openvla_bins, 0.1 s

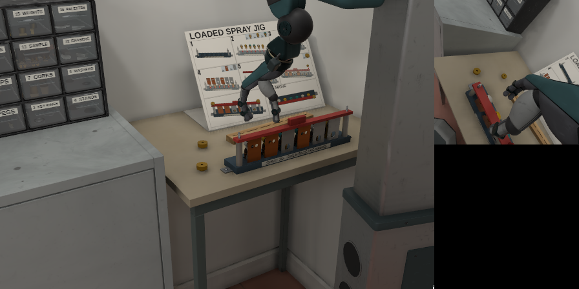R 107 -69 1157, 17 92 34, -75 -10 66, 67, tips 15 5 124, 24 85 125, 6 88 125. Base. Camera 551, -2 -91 -42

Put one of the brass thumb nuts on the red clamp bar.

115 130 125 130 119 128 121 128 131 128 128 128 128 128 125 128 128 128 128
